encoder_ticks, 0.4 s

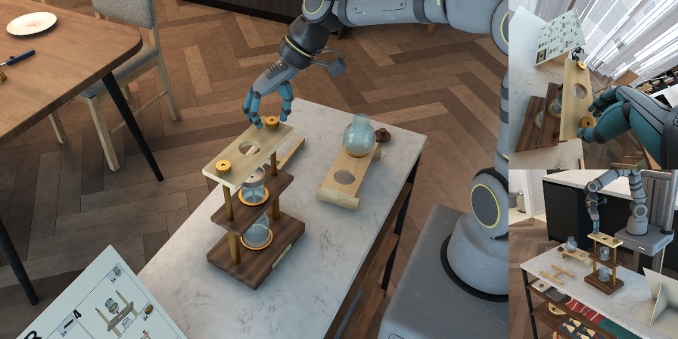R joints 46 8 34 103 33 55 -75, 478 -7 309, -1 -1 -100, 69 73 -1, 33, tips 13 17 105, 17 62 106, 3 62 105. Torso joints 574. Base. Camera 117 589 843, 41 -60 -69, -85 -52 -5
2569,2137,2432,3222,2424,2676,1191,33,13,17,105,17,62,106,3,62,105,574,0,0,2048

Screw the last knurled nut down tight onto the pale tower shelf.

2484,2452,2500,2859,2191,3103,802,33,13,16,105,17,62,105,3,62,105,573,0,0,2048
